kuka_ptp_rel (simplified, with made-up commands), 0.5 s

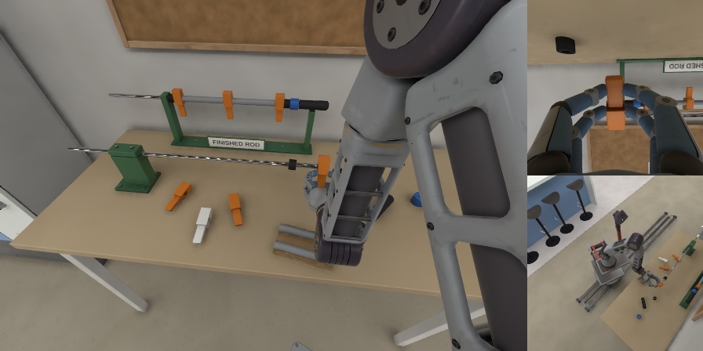R joints -40 43 141 17 -79 -89, 771 304 107, 90 36 -26, -38 93 -1, 17, tips 19 -16 144, 18 16 144, -18 21 145, -18 -20 146. Torso joints 386. Base. Head 30 44. Camera 292 230 561, 63 35 -69, 49 -87 0

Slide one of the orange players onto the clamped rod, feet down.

PTP_REL {A1 -1.93, A2 0.06, A3 -0.65, A4 1.94, A5 0.60, A6 -0.07}
GRIP(1.6)
